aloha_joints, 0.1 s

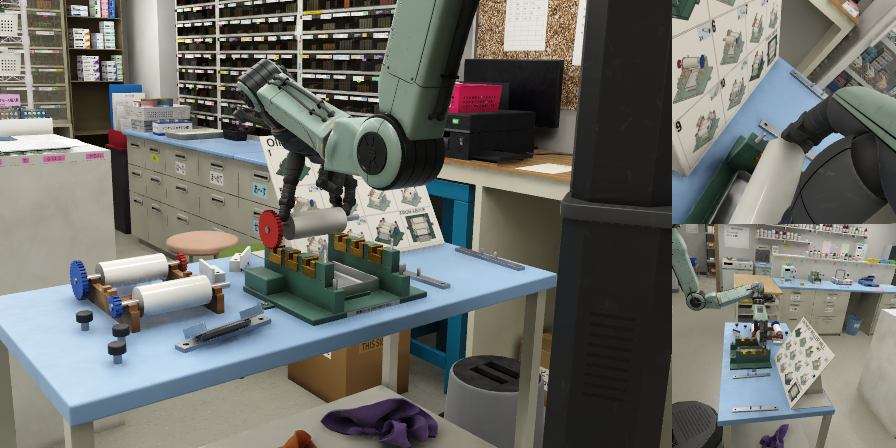R joints 28 9 100 -39 -106 79, 425 -321 151, 0 0 -100, -48 -88 0, 115, tips 20 -13 148, 30 123 150, 8 122 151, -14 52 68. Torso joints 834. Base. Camera -135 867 420, 39 -89 -22, -92 -40 2
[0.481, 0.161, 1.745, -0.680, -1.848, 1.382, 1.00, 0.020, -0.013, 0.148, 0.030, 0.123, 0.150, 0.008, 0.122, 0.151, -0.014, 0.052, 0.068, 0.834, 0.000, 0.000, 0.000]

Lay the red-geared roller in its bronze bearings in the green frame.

[0.486, 0.162, 1.735, -0.669, -1.844, 1.383, 0.88, 0.021, 0.032, 0.151, 0.029, 0.103, 0.154, 0.008, 0.105, 0.151, -0.014, 0.052, 0.068, 0.835, 0.000, 0.000, 0.000]
